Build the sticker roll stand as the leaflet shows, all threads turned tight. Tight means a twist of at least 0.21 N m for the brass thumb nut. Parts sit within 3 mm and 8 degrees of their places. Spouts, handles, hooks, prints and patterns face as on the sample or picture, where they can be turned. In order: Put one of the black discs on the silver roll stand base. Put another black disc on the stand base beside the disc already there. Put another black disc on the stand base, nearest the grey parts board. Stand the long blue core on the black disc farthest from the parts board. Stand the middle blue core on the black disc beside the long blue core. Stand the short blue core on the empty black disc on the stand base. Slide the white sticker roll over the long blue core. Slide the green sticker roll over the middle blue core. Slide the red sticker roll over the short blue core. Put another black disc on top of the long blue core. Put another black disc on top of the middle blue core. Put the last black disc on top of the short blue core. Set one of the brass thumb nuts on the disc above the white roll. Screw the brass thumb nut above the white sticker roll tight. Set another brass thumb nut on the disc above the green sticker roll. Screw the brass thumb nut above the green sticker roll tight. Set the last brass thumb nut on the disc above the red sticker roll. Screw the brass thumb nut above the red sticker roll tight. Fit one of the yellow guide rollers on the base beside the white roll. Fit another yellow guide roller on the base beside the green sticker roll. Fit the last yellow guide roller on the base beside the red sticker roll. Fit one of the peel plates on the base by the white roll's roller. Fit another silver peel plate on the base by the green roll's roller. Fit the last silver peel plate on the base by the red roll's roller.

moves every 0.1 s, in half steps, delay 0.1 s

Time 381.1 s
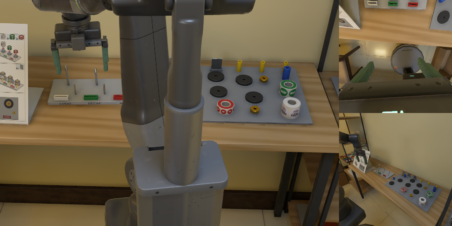C539 R445681521500600500599500515110e486581449

hold
B502497500
B507489500
B515477500
R506500502 B522465500
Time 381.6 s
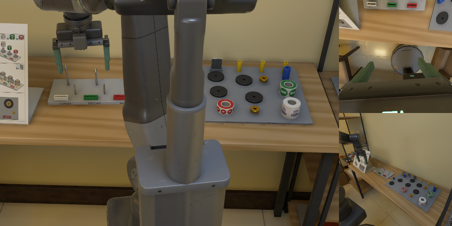C539 R448681524501600500599499515110e490581453

R506500504 B528456500
B532451500
B534448500
B534446499
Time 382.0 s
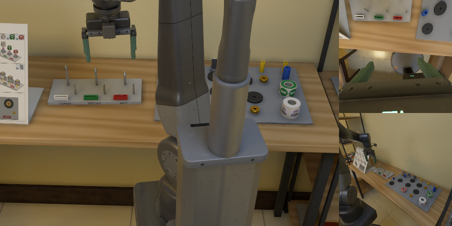C539 R467681540500600500599500515110e508581469

B533448499
B530453500
B526460500
B520469500
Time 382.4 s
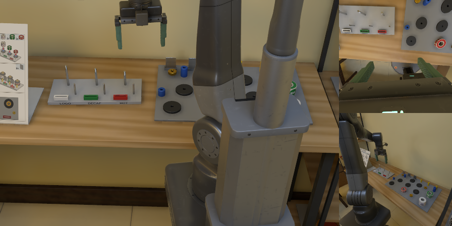C539 R486681557500600500599500515110e526581484

B513479500
B506491500
hold
hold
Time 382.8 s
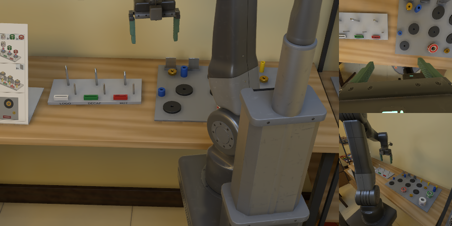C539 R490681561500600500599500515110e531581489

hold
hold
R504504500
R508514498500500500464
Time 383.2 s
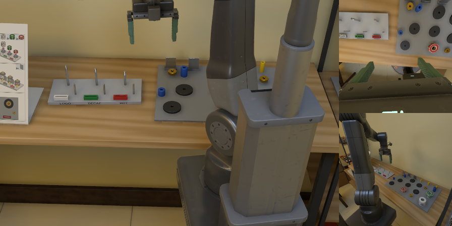C539 R490681560500600500599500515110e531581489

R516538499500502500500
R526564498500504500500
R536592498500508500500
R542608498500510500500
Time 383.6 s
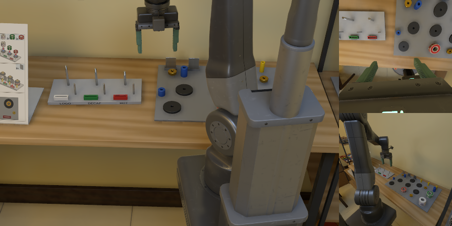C539 R495694560500600500599500512074e529582493

R546616499500510500500
R546612497502510500500
R540598496502508500500
R532576498
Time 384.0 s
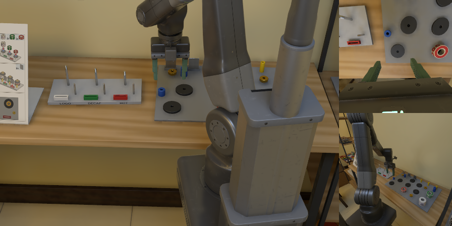C539 R504718560500600500600500505074e522586506

R520548499500502500500
R510524499
hold
R502500498
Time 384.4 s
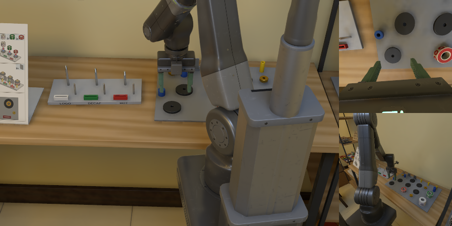C539 R507725560500600500600500504074e519588511

hold
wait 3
R500498496
hold
hold
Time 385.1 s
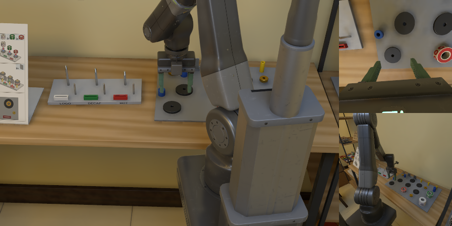C539 R507725560500600500600500504074e520588511

hold
R496510498
R490524495
R488542493
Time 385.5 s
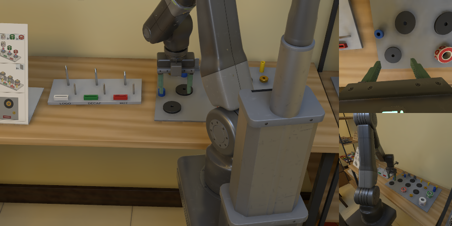C539 R506727559500600500600500504074e518589513

R492554496
R496552498
R500542498
R502528498
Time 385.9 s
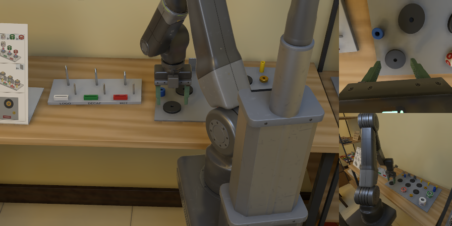C539 R505738559500600500600500504074e511595521

R502518498
R500508498
hold
hold
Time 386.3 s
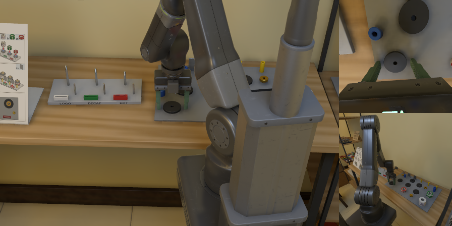C539 R504740559500600500600500504074e510596523

hold
R502500500500500502460
R502500500500500502460
R502498498500500500460
hold
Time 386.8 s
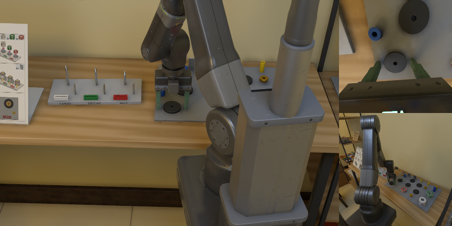C539 R505740559500600500600500504074e510596523

hold
R500500500500500500460
R500500500500500500490
R500500500502500500490
R502498498502500500490
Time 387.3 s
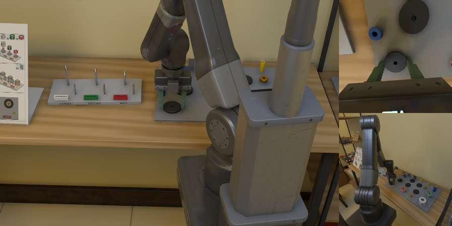C539 R504740559500600500600500504056e510596523

R502492498
R500474500
R498450500
R486428503
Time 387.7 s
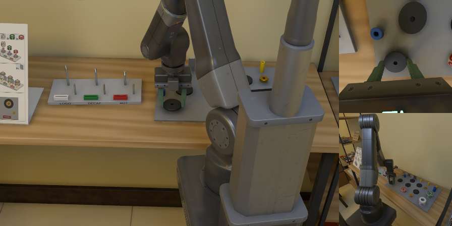C539 R504735559500600501600500504056e513593518

R467410508
R443412517
R418432525
R398458532
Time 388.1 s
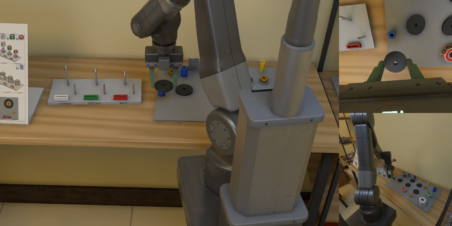C539 R493718562500600501600500504056e516588508

R388482535
R386494535
R386500535
R386500535500500502500
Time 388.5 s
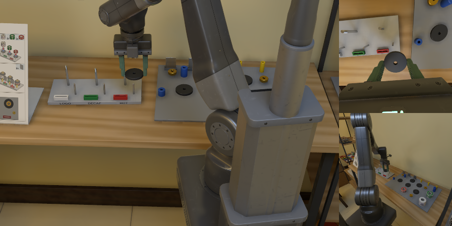C539 R469715570501600500600499504056e505594512

R384500537
R386498537
R386498535
R388498533
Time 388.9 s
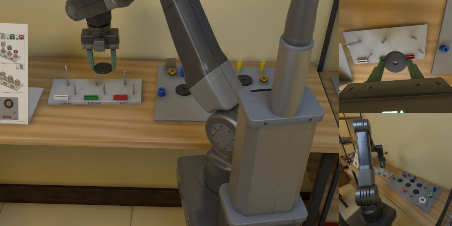C539 R444716578501600500600499504056e491604518

R390500534
R400500530
R418498525
R445496517
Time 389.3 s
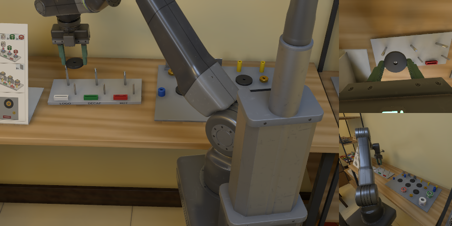C539 R422716585501600500600499504056e478616523

R471498508
R490498503
R498498502
hold
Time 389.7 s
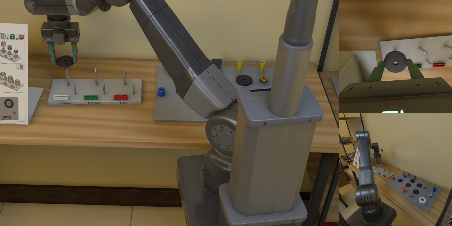C539 R418716586500600500600500504056e476619524

R502498498
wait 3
R504496498
hold
hold
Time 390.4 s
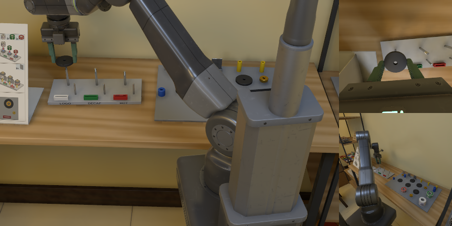C539 R418716586500600500600500504056e476619524

hold
R502508502
R502518506
R500522504
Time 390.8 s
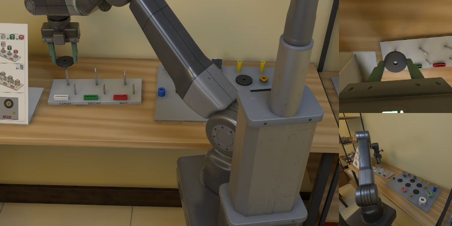C539 R418718587500600500600500504056e475620525

R500522500502500500500
R502532498
R504542498
R502550498
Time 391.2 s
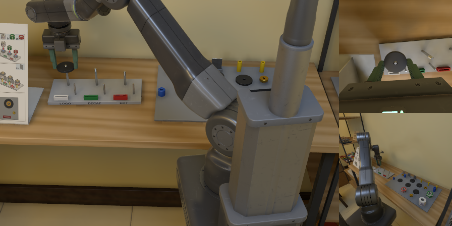C539 R418725587500600501600500504056e473623526

R502552498
R502552498
R502548500
R502536498
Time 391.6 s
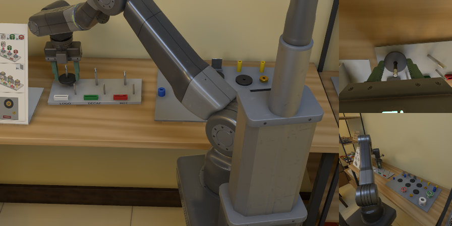C539 R418736587500600501600500504056e470628528

R502520498
R502506498
hold
hold
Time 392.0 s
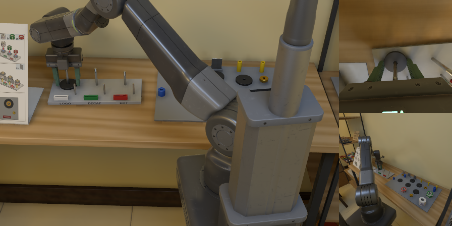C539 R418739587500600501600500504056e470629529

R502498498500500500518
hold
hold
hold
hold
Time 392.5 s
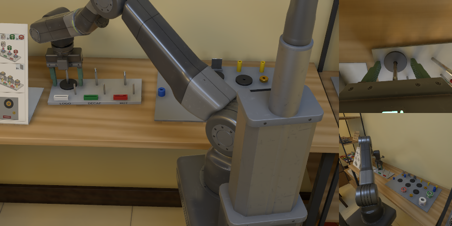C539 R418739587500600501600500504074e470629529

R502494500
R502484500
R502460498
R502436498
R502418498
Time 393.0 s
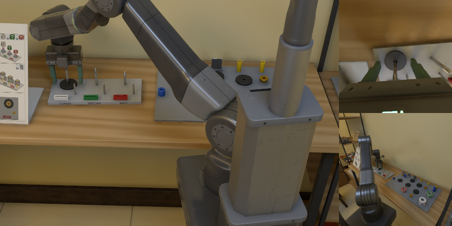C539 R418734587500600501600500504074e472626527

R506416498
R528430498
R558452495
R590470495
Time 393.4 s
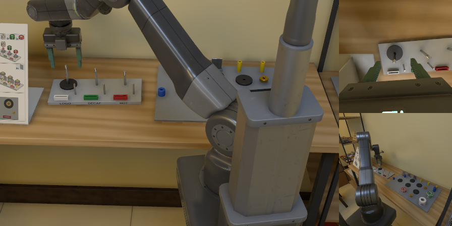C539 R421719587500600501600500504074e478616524

R611482493
R623492493
R627496491
R627498491
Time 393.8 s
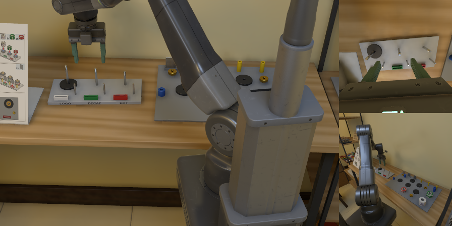C539 R445716586500600501600500504074e492605522

R627498491
R627498491
R627498491
R627498491
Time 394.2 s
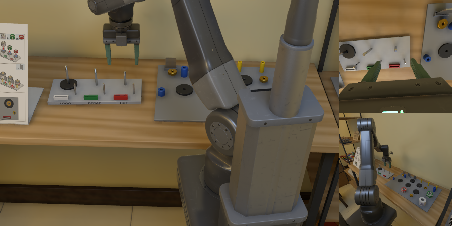C539 R471716584500600501600500504074e506597520

R627500493498500500500
R625508493
R621522493
R609546492
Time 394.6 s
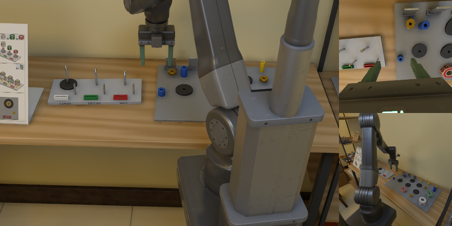C539 R498717583499600500600501504074e518593520

R589566493
R556574497
R530568498
R512546499
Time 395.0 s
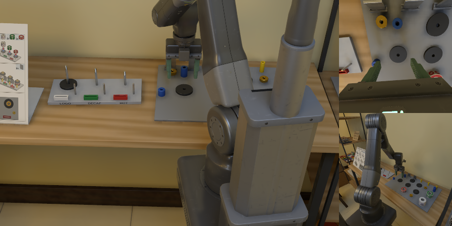C539 R514731582499600500600501504074e520597530

R504522498
R500506498
hold
hold
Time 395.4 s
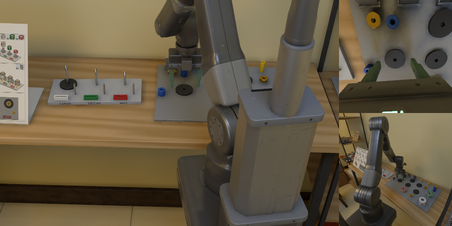C539 R515736582500600500600500504074e519599532

hold
hold
R500500498
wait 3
R500510500500502500500
R500520500
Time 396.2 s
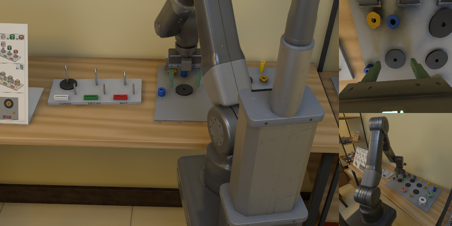C539 R515736582500600500600500504074e518600533

R500522500
R500516500
hold
hold
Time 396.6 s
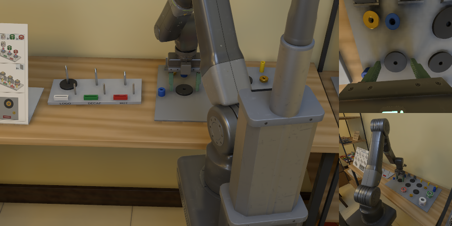C539 R514740583500600500600500503074e517602536

hold
R502500498502500500460
R502500498502500500460
R500498498500500500460
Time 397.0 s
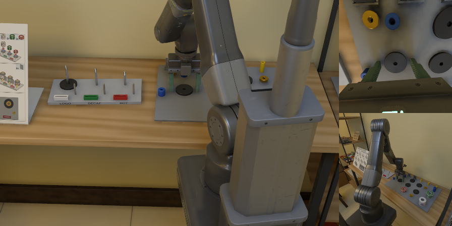C539 R515741583500600501600500503074e517602535

R500498498
R500500498500500500460
R500500498500500500490
R502496498500500500490
R502490498500500500490
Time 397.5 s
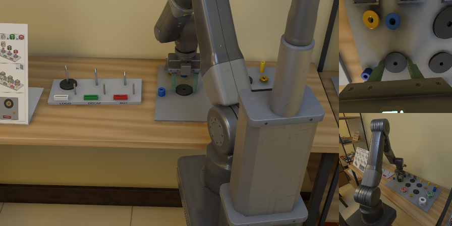C539 R514740583500600500600500503056e517602535

R498472498
R492446498
R476426501
R450416503
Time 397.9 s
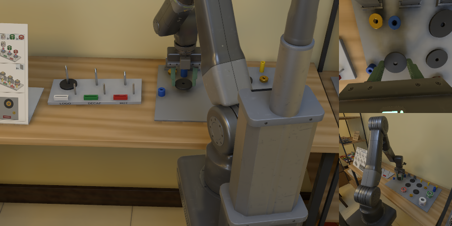C539 R512730583500600500600500503056e519597528

R418428505
R391454506
R377478509
R373492509
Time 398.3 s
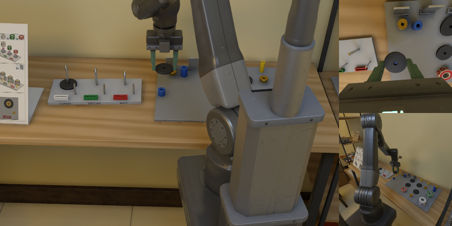C539 R491720584500600500600500503056e512595522

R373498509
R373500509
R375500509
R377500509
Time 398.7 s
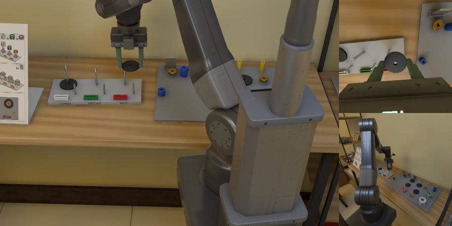C539 R464720586500600500600499503056e499602524

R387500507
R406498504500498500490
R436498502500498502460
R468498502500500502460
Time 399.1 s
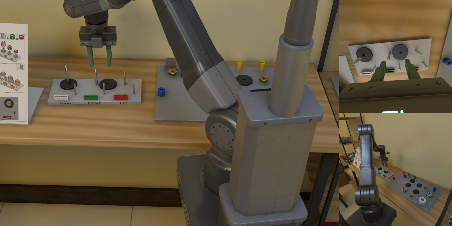C539 R443720588501600500600499504046e488609525

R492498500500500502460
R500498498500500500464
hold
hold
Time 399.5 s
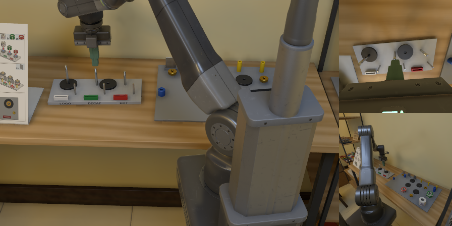C539 R442720588501600500600499504000e487610525

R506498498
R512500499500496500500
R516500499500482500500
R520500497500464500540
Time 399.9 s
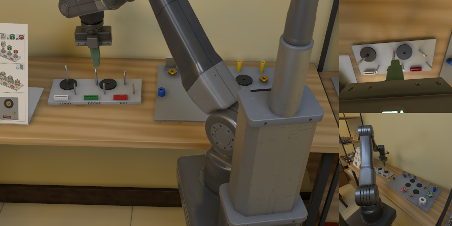C539 R444720588501600500600499509000e488610525

R518498497502444502540
R518500499502434502540
R522500499500444500540
R526502498500462500540
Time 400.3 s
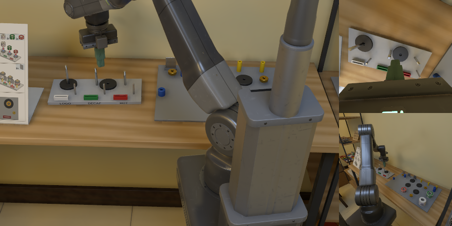C539 R447720588500600500588500548021e490608525

R524502497500480500540
R516500497500494500534
R508498498
R504498498500500500500
